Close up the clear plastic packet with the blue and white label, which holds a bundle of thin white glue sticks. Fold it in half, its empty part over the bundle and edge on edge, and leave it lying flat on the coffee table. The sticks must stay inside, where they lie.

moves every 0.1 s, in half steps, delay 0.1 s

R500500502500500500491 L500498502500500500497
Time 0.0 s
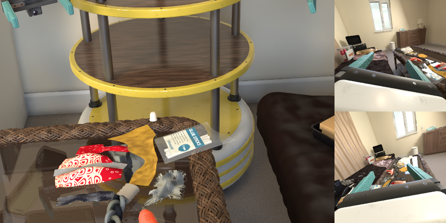C529 R428599537541507409409506459110e354520609 L584594529479507403409535522110e624516637

R512508493501494504500 L489500502504510499500
R534524479506484510482 L473504500509524498495
R546534472509476514500 L464506498512532494500
R548536470509476516491 L459508499514532493497
R546536472509476516500 L461506501516532493500
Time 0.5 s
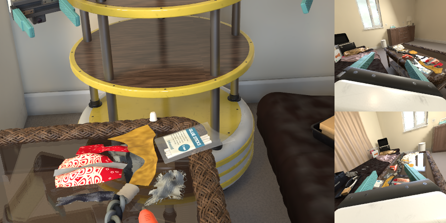C529 R435605532552515416415500448084e357519600 L578595529462515409416535541102e624509631

R546536472509476514490 L460508503518532492497
R546536472509476516500 L461508501519530490500
R546536472509476516491 L461508501519528488497
R544536471509476516500 L463510502520526484500
R543536473509476516491 L461510501521526482496
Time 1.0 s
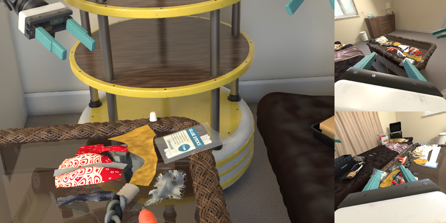C529 R448616523566530431430494429064e366516582 L567597529441534427435533568096e620495614

R545536474509476514500 L460512503521524482500
R543536473509476514491 L458514503521522480496
R543536473509476516500 L456516502520522476500
R543536473509476516491 L455518500518520473494
R543536473509476516500 L451522499517516471500
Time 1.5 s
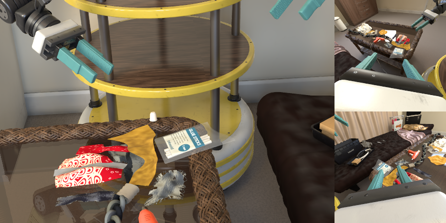C529 R461626515575545451449491414038e380514565 L556602529436559450458528586082e610481596

R541536473509476516491 L444524495515514471492
R534530477507480514500 L448524496510510474500
R524520485506486510500 L460520497505504481500
R519512490504490507500 L465520500501502486500e532546520
R517512490503492507500 L463522500501502488500e568598561
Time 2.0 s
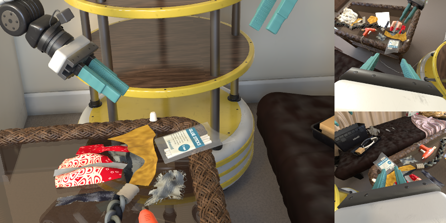C529 R470634509576557469467492406028e397513551 L543608527448577462473527592074e602477586

R516514491503490507500 L463518500503502488500e573628576
R521518488504486509490 L460524497500502484493e547642552
R532528479506482512500 L439542490497500477500e512650509
R539534474507478514482 L428554483494498472486e482646471
R541534473509476516500 L424558482490500471500e458630449
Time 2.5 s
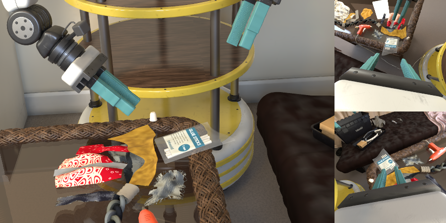C529 R477641504575564482481494402026e411514544 L529618525461584463479531593074e615511599

R541536473509476516484 L425562487488500471479e444616440
R539536472507476516500 L427566487486502470500e429606434
R529526480505482513500 L429568488484502470493e417598433
R514510491 L430570490483502469500e405588431
L432572490483498469494e388560417
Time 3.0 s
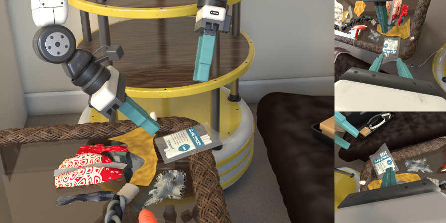C529 R487650497567574501502500400000e438521538 L509636521484586452491547588046e599543583

R498498501 L433572489480494471500e369536402
L449552490483494477500e389520423
L476522498e443508464
L496504501499500498500
hold
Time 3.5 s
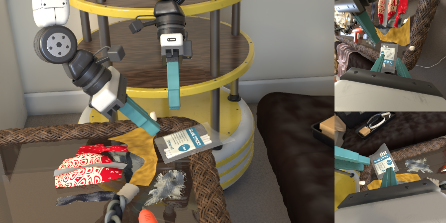C529 R487650497567574501502500400000e439521538 L496648518502581441497559581040e573553565

R500498502 L501500502
hold
hold
R501496502 L501498504
hold
hold
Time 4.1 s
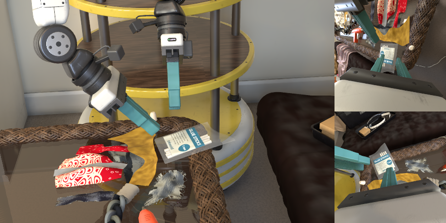C529 R487649497567574501502500400000e439521538 L496649519501581441498559581040e573553565

hold
R514512503 L501512496e488492489
R527526506 L502526492e476484478
R532530505 L502532490e471484475
R530530505 L502530492500502500500e472486477
R521522505 L501524494e480494487
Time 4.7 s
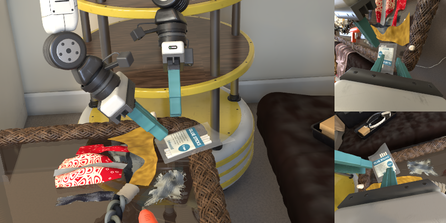C529 R491654498567574501502500400000e442525538 L497654517501581441498559581040e569550561

R513516505 L501518494500500500500
R509512504 L503516497
R507512504 L501514496
R504506501
R501500502 L500500500
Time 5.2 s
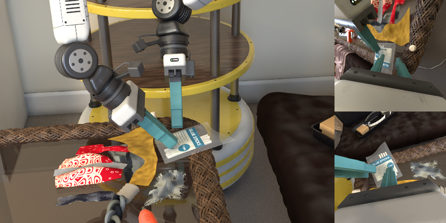C529 R496659499567574501502500400000e444531539 L497659515501581441498559581040e566551560

hold
hold
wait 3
L498498500
hold
hold
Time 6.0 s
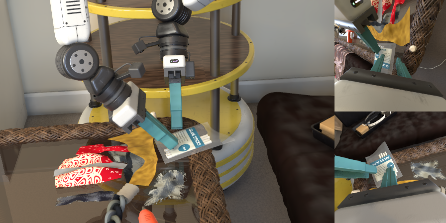C529 R496660499567574501502500400000e444531539 L497660515501581441498559581040e566551560

hold
R500500502
R500504502
R500508502
R500510502
R500508502
R500498502
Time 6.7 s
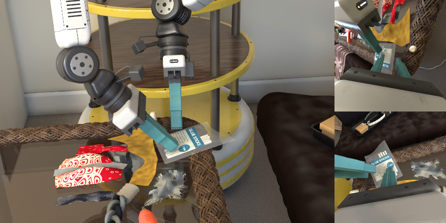C529 R496661499567574501502500400000e445533540 L497659515501581441498559581040e566551560

hold
hold
hold
hold
hold
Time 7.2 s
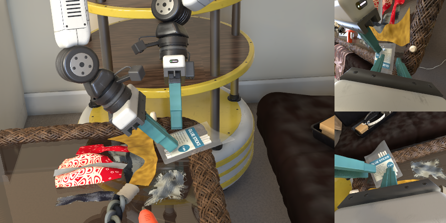C529 R496661499567574501502500400000e445533540 L497660515501581441498559581040e566551560

R500500502 L500504498
R500502500 L501510496
L501506494
R501502502502500500500 L502502492
R501502504 L502500490
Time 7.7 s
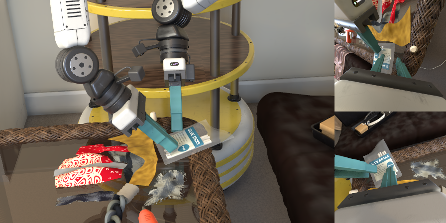C529 R496661498567574501502500400000e445533540 L497661514501581441498559581040e565551560

L504498491496500499500
L503490495484500498500e494504499
L502482500473500500500e486506497
L500486502479500501500e488506497
Le494504501
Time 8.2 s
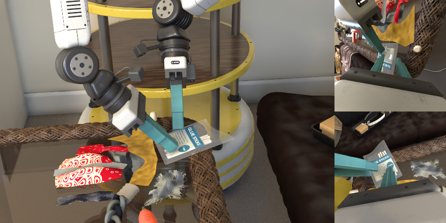C529 R496661499567574501502500400000e445533540 L498659512501574433499567574040e564552559

hold
hold
L500490500
L500482498
L503478495500496500500
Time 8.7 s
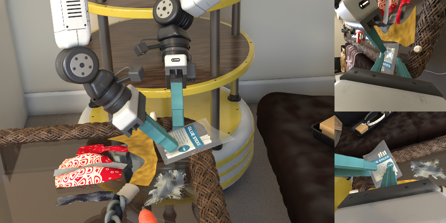C529 R496661499567574501502500400000e445533540 L498658512501572431498569572040e564551559

L507478489500492500500
L508478485504490499500
L508480481506488499500
L509486479508486502500
L513494478510486502500
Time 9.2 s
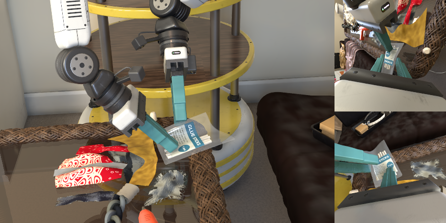C529 R496661499567574501502500400000e445533540 L500652509506574433493567574040e564547557

L514502476510486500500
L512508476512486501500
L509512478518486504500
L509512478521488507500
L509510478522496511500e509486498
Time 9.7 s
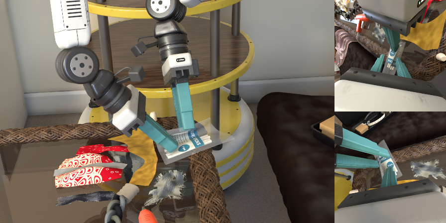C529 R496661499567574501502500400000e445533540 L503654502513582444481558580040e562545555

L509506479523504516500e520482503
L510508482523506518500
L508510481522506520500
L507512489519504517500
L503512497515502514500
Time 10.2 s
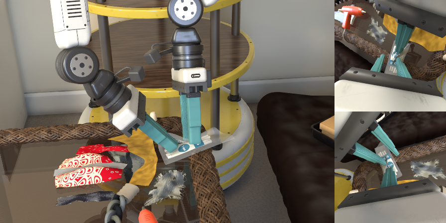C529 R496661499567574501502500400000e445533540 L505657496500593463476536590040e566539555

L500508500508502508500
hold
hold
hold
R496496501
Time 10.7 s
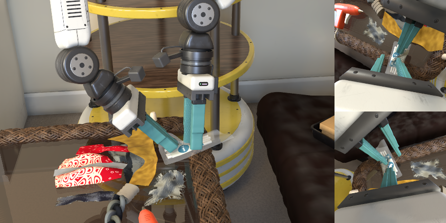C529 R496661499567574501502500400000e445533540 L505658495493595470475527593040e567538555

R484492496
R458486486
R436480483
R453468510
R482460535
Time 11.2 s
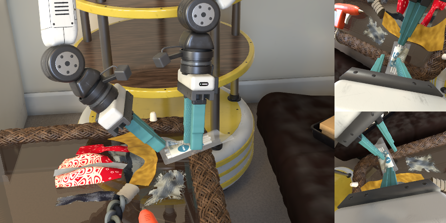C529 R487659496567574501502501400000e441532540 L505658495493595470475527593040e567538555

R498470528
R499488512500500500500
hold
L503504505
hold
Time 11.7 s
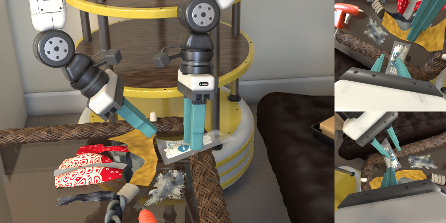C529 R485653501567574501501500400000e437523539 L505658495493595470475527593040e567538555

hold
hold
hold
hold
hold
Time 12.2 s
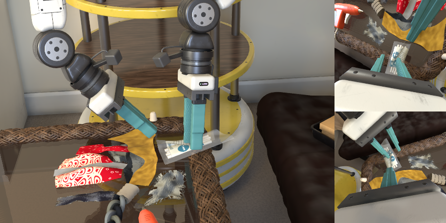C529 R485653501567574501501500400000e437523539 L505658495493595470475527593040e567538555

hold
hold
hold
R507508522
R517518543
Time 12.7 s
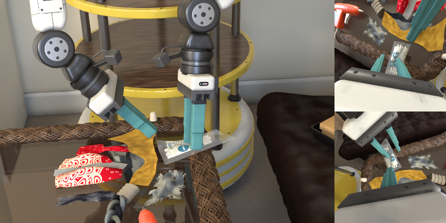C529 R485653501567574501501500400000e437523539 L505658495493595470475527593040e567538555

R523522532
R522522509
R518516492
R513508480
R507508479
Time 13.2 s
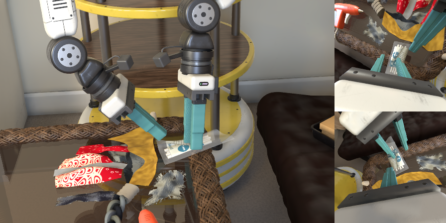C529 R490659505567574501502501400000e439528539 L505658495493595470475527593040e567538555

R505510481
R501512486
R498512491
R497512497
R498512500
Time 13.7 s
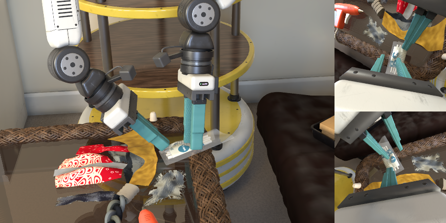C529 R491662501567574502502501400000e441534540 L505658495493595470475527593040e567538555

hold
R498504501
hold
hold
R499496506
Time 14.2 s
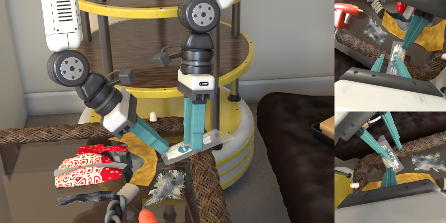C529 R491663500567574501502500400000e441535541 L505658495493595470475527593040e567538555

R500490510
R504494511
R507500512
R508504510
R506506508
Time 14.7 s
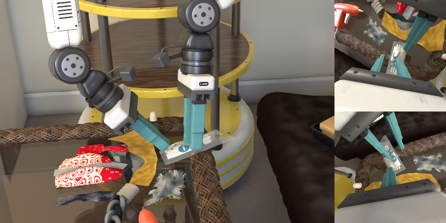C529 R491663502567574501501500400000e441533540 L505658495493595470475527593040e567538555

R512504509
R518502510
R524502510
R522502509
R515502508
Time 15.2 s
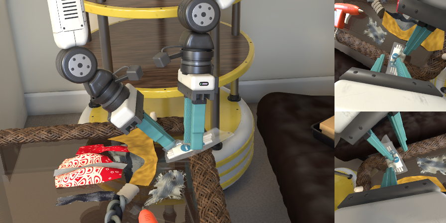C529 R495663504567574501501500400000e442533540 L505658495493595470475527593040e567538555

R507504504
R503504503
hold
hold
hold
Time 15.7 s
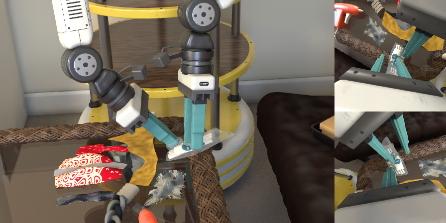C529 R497663504567574501501500400000e443533540 L506658495493595470475527593040e567538555

hold
hold
hold
hold
hold
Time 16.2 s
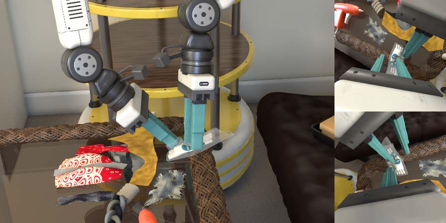C529 R497663504567574501501500400000e443533540 L506658495493595470475527593040e567538555

hold
hold
hold
R492504500
R480502497
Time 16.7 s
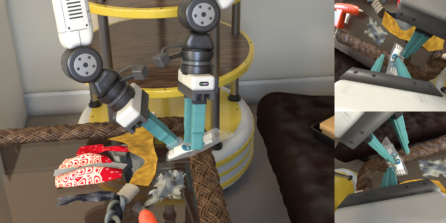C529 R497663504567574501501500400000e443533540 L505658495493595470475527593040e567538555

R475502494
R475502492
R479502495
R484504496
R492502498
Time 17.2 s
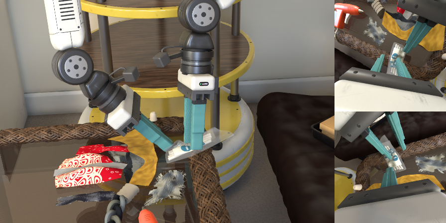C529 R492663503567574502502501400000e440534540 L505658495493595470475527593040e567538555

hold
hold
hold
hold
hold
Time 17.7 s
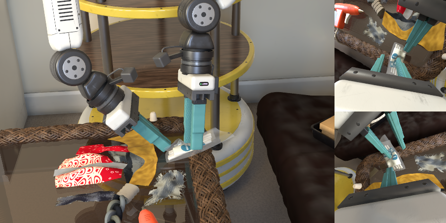C529 R492663503568574502502501400000e440534540 L505658495493595470475527593040e567538555

hold
hold
hold
hold
hold
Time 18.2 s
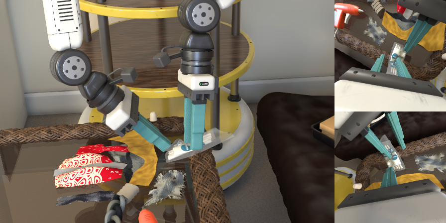C529 R492663503568574502502501400000e440534540 L505658495493595470475527593040e567538555

hold
hold
hold
hold
hold
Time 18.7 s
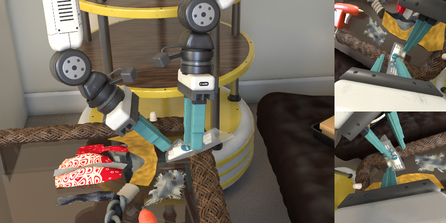C529 R492663503568574502502501400000e440534540 L505658495493595470475527593040e567538555

hold
hold
hold
hold
hold
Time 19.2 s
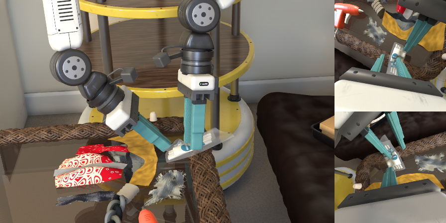C529 R492663503568574502502501400000e440534540 L505658495493595470475527593040e567538555

hold
hold
hold
hold
hold
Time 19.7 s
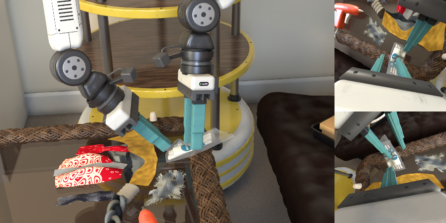C529 R492663503568574502502501400000e440534540 L505658495493595470475527593040e567538555

hold
hold
hold
hold
hold
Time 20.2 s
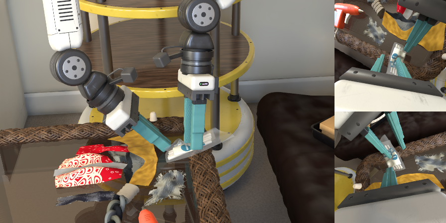C529 R492663503568574502502501400000e440534540 L505658495493595470475527593040e567538555

hold
hold
hold
hold
hold
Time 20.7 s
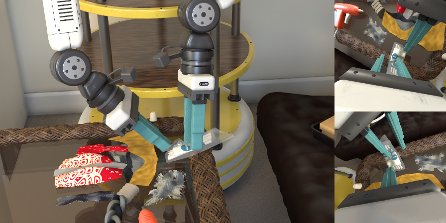C529 R492663503568574502502501400000e440534540 L505658495493595470475527593040e567538555

hold
hold
hold
hold
hold
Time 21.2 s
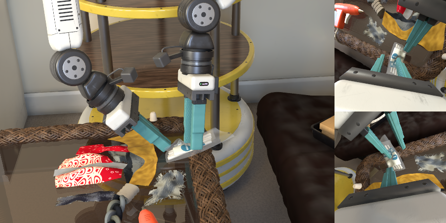C529 R492663503568574502502501400000e440534540 L505658495493595470475527593040e567538555

hold
hold
hold
hold
hold
